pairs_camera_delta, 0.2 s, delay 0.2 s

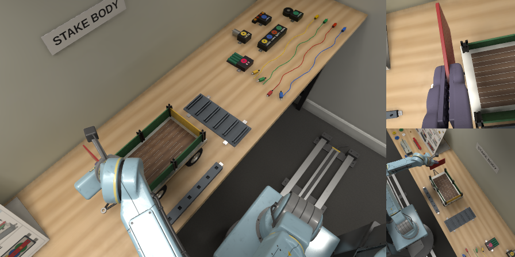R -229 88 677, -52 -6 86, 68 -64 37, 2. Base. Camera 1740, -2 -51 -86

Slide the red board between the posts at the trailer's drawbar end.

position x=+9 y=+5 z=+11 grip=-2 | base forward=+0 left=-1 turn_left=+0.0
